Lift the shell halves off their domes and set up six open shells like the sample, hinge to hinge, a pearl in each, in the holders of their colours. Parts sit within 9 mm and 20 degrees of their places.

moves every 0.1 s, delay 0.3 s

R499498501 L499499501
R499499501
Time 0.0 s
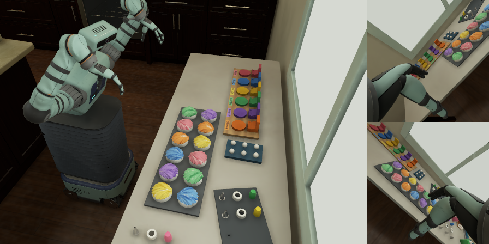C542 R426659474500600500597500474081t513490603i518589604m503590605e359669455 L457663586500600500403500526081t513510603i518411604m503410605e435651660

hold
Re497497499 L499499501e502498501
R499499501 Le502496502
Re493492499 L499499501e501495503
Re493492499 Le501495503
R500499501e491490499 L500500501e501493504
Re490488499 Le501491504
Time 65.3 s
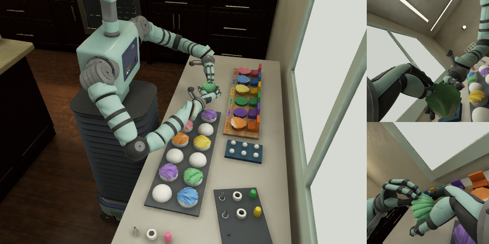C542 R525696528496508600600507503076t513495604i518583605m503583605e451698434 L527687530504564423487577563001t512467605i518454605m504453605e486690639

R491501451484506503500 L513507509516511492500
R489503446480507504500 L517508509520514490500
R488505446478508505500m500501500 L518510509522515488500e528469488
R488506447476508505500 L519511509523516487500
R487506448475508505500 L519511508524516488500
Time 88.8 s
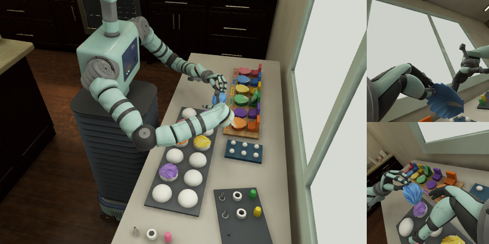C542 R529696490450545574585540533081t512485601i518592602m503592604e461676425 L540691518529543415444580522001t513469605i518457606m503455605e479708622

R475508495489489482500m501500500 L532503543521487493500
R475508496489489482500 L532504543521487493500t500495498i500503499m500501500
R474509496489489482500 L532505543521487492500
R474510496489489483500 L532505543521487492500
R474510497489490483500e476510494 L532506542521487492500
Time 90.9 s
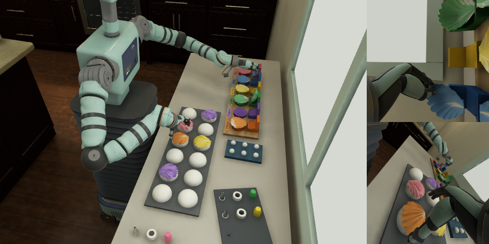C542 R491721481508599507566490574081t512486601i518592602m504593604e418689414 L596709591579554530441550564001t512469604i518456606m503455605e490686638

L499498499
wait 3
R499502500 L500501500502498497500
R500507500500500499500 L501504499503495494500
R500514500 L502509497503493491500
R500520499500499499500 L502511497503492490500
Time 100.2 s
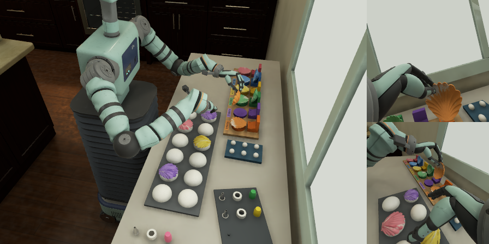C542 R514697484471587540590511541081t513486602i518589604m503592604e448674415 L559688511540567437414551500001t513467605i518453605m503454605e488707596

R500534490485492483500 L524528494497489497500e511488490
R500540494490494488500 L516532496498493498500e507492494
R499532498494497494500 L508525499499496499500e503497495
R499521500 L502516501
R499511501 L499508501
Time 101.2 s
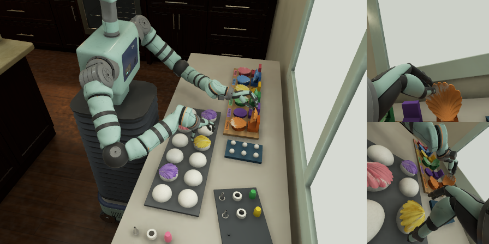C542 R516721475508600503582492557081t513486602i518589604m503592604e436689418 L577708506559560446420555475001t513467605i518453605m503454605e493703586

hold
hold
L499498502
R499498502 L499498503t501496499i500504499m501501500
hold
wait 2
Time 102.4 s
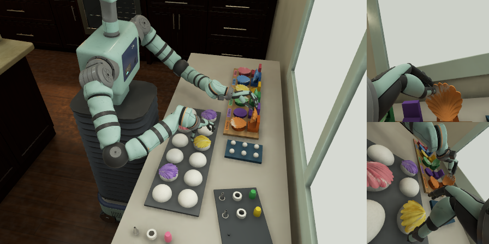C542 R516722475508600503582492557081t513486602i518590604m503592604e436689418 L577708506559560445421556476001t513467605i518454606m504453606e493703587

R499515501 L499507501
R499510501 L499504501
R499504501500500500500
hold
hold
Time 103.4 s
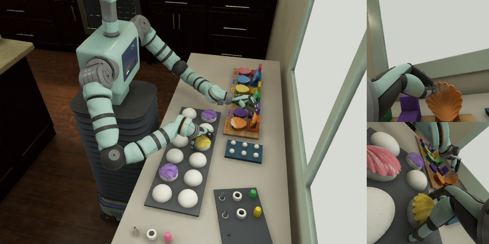C542 R516733475508600504581491557081t513487602i518586605m503591604e432695421 L578714506560558444422559477001t513467605i518453606m504453606e491704587

Rt499503501i500500501m500501500 L499498501t500503500i500498500m500497500
Rt499503501i500498500 L496495503t500506500i500495500m500494500
Rt500504501i500494500m500502500 L493493506t500511500i500490500m500490500
Ri500495500 L492492508t500513500i500487500m500488500
Ri500497500 L493492508
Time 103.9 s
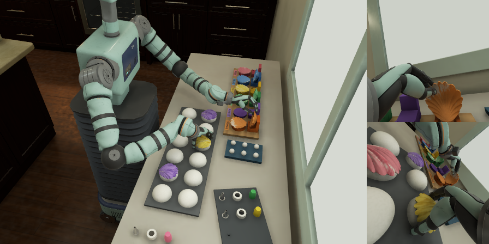C542 R516733475508600504581491557073t513496605i518581606m503581606e432695421 L578714506560558444422559477007t513470605i518451606m504450606e491704587

R499497501 L495492505
R499495501 L497492502e503498504
R499488501 L496486504e504497506
R499480503501501502500 L491477506500501499500e502498509
R500471507505502506500 L478468508500504496500e498501517
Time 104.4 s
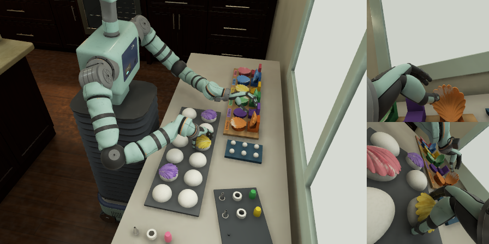C542 R516732475508600504582491557072t513497605i518580605m503582605e432695421 L575711509560558444422558477033t513483605i518437606m504438606e490706590

R500464512510502511500 L465464511501506494500e495504525
R500464518514504517500 L453469511502509491500e491506531
R501469521517505521500 L446478509503512488500e487506535
R501474523520506523500 L443485508503513487500e485505535
R500477524521506524500 L441490507503514486500e484504534
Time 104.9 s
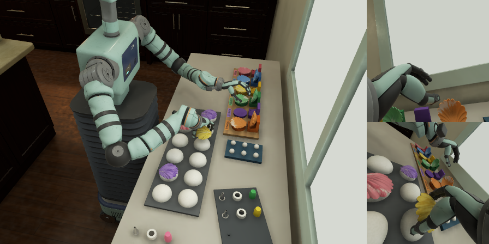C542 R516719479496599515584495554072t513497605i518580605m503582605e438688418 L563696513560554441425564483034t513484605i518437606m504437606e489706599

R500480525522506524500 L441493505503515486500e483502532
R500483525521506524500 L442495504504515486500e484500529
R499486524520506523500 L446497502504514486500e486498526
R499489523519506522500 L451498501503513487500e489498521
R499491519516505518500 L462498498502511490500e493497514
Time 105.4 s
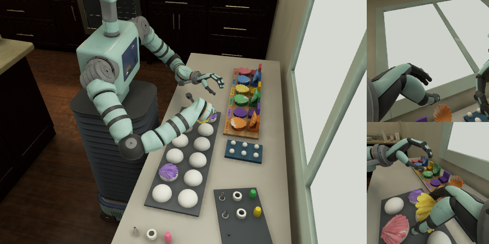C542 R516705493460575553588515546072t513497605i518580605m503582605e450683421 L531689516556544430442581505034t513484605i518437606m504437606e481709617

R499494513512504512500 L474499496502508493500e498498507
R499497507506502506500 L487498495501505496500
R499499503502500502500 L497497496
R499498501 L500497498
R499498500500500500500
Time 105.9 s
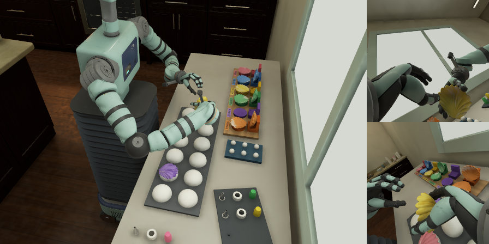C542 R515700504446540574584530545072t513497605i518580605m503582605e454686426 L510689516549538422460590519034t513484605i518437606m504437606e476708627

hold
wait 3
R499499500 L500499500
hold
R498499500 L499499500
hold
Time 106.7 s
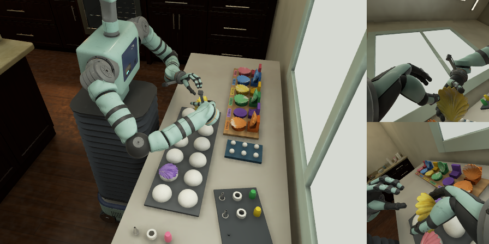C542 R515700504445538574584531545072t513497605i518580605m503582605e455687427 L510688515549538421461590519034t513484605i518437606m504437606e476708626

R499499500
hold
L500499499501501500500t500494500i500507500m500506500
L501499496503501500500
L504500491507501501500t500494499i500508499m500506499
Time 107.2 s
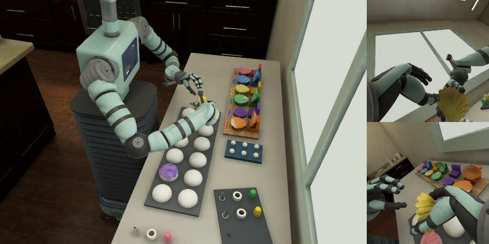C542 R515700504445538574584531545072t513497605i518580605m503582605e454687427 L511689515549538421461590519034t513484605i518437606m504437606e476708626

L507501486510502502500t500495499i500508499m500506499
L508502484510503502500t500496500i500507500m500506500
L507503485509503502500
L505503489507501501500t499497500i500505500m500505500
L502501494t499496500i500506500m500506500
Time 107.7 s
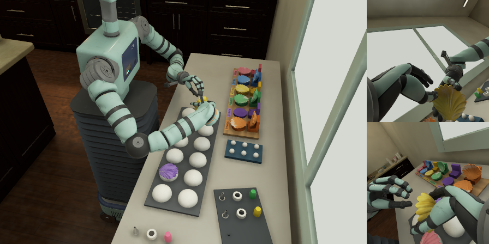C542 R515700504445538574584531545072t513497605i518580605m503582605e455687427 L513690510546547425460587530017t513476604i518448605m504446605e484704623

L501499498t500495500i500506500m500506500
Li500506500m500505500
L499499500t500495500m500505499
Li499503499
Lt500495498i499504498m500501499
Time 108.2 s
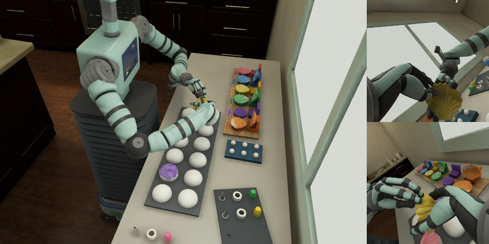C542 R515700504445538574584531545072t513497605i518580605m503582605e454687427 L516692505544554428460583538004t513471605i518455606m504454606e490700619

hold
Li500503499
hold
hold
Rt500501500i500498500
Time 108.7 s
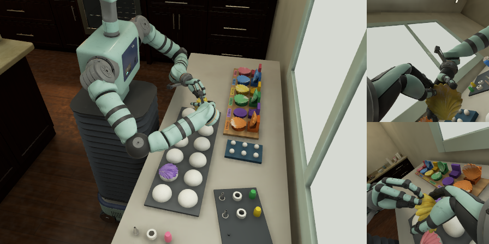C542 R515700504445538574584531545071t513498605i518580605m503582605e454687427 L516692505544554428460583538001t512471605i518458605m504456605e490700619

R500498500t499500500i500500501
Rt500499500i500501500m500501500
R499498500t500498500i500502500m500502500
R500498499t500498500i500502500m500503500
R501497497t500497500i500503500m500504500 L498499503
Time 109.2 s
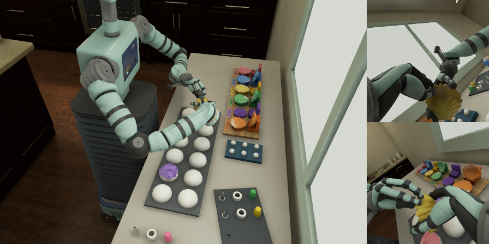C542 R515700504445538574584531545072t513497605i518581605m503582605e455687427 L516692505544554428460583538001t512471604i518458605m504456605e490700619

R502494490499500499500t500492497i500510497m500508498 L500499508499500501500e500496508
R503492481497499496500m500508498 L505499515499498502500
R497492469494496491500t500494498m500505499 L519499527498494504500t501495499i500501500
R489492460490494487500t500497499 L532498538495491507500
R483494459488494485500 L539497543494490508500e490490529
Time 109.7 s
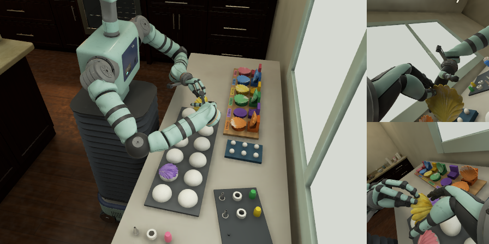C542 R516699500446540574584530545081t513490603i518588604m503589605e455685426 L516692507544554428459583537001t512471604i518458605m504456605e490700620

R479496461488493484500 L542498543495490507500e493487526
R477498463488492484500 L544498542495489507500e493489521
R477500464488493484500 L545499542494488508500e494490517
R476502464488493484500 L545499542494489508500
R475503465488492485500e466495488 L545500541495489508500
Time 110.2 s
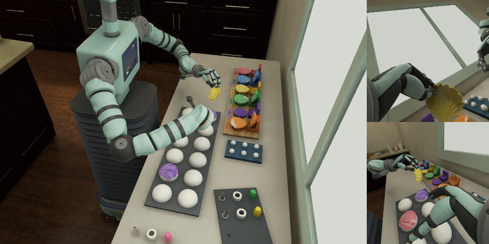C542 R509697478453567558585517550081t513486602i518592602m503593604e445678416 L536692528548554431443579522001t512470604i518457606m504455605e485695634

R475504465488492485500 L545501541495488508500
R475506466488493484500 L546502541495488508500
R474508467488493484500 L545503540494489508500e505491502
R474510467488493484500 L545504540494489508500e508490500
R474514467488493485500e457509504 L545508540495488508500e509493496
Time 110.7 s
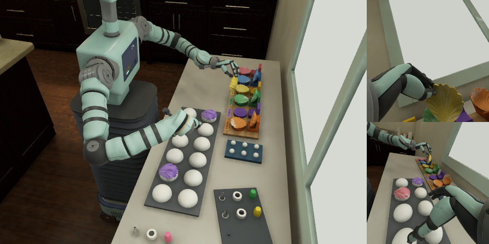C542 R497700458471589534581504558081t513486602i518592602m503593604e425674408 L562692551553555436428570500001t512470604i519457606m504455605e483689642

R474519469488493485500 L544512538495489507500e510496493
R478526473489494487500 L537519532496491506500
R482531480492496490500 L528526525497492505500t502496499i499503499m500502499
R489527489495498495500 L517523515499495503500
R496520496 L506517505500498501500
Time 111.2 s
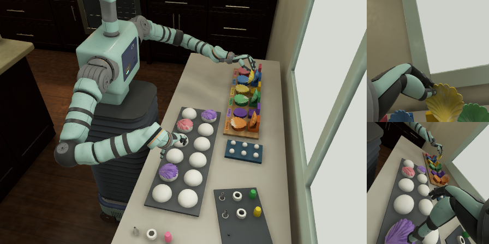C542 R484709439497599511573495568081t513486602i518592602m503593604e400677409 L587698573557557441421558479001t512470604i519457606m504455605e487685642

R499511499499499500500 L501510500
R499503500 L499504500
R498500501
hold
L499499500
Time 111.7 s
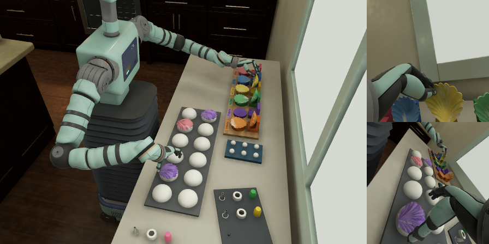C542 R481720434504600505570494571081t513486602i518592602m503593604e392686415 L594708578558558443420554473001t513470604i518457606m504456605e488690637

hold
R500499500
R500503500 L500500501499499499500
R499508500501500499500 L500503501499499498500
R499514500 L500507501499499497500
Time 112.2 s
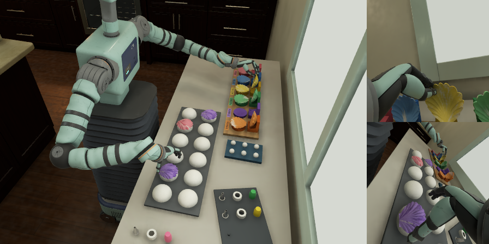C542 R480721434504600504570494571081t513486602i518592602m503593604e392686415 L594708578558558443420554473001t513470604i518457606m504456605e488690636

R499519500 L500509501499499496500
R499519500e501515510 L500510501
R499515501 L500508501500499499500
R500509501 L499505501
R499504500
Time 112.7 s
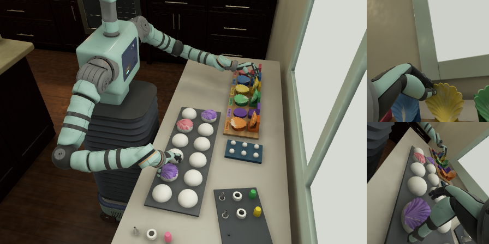C542 R480729434505600506570493571081t513486602i518592602m503593604e392690417 L595712578562554443423557471001t513470604i518457606m504456605e486696632

L499499500
R499499501
hold
Lt500496499
Rt500504501i500498501m500496501 Lt500497499i500503499
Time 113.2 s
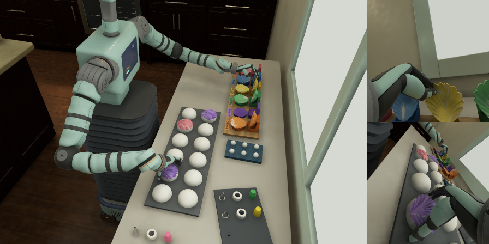C542 R480733434505600505570493571081t513486602i518592602m503593604e392694420 L595714578562554443424557471001t513470604i518457606m504456605e485699630

Rt500509503i500493503m500491501 L499499501t500499500i500501500m500501500
R499499500t500512503i500490503m500488501 L499500501t500501500i500499500m500499500
Rt500509502i500490502m500489501 Lt500502500i500499500m500498500
R500499501t500506500i500491500m500489500 Lt500502500i500498500m500498500
R500499501t500492498i500499500m500495500 Lt500503500i500496501m500497500
Rt500503501i500499501m500501500 L499498501t500506500i500494499m500494500
Rt500508502i499498501 L497496503t500510500i500485499m500488501
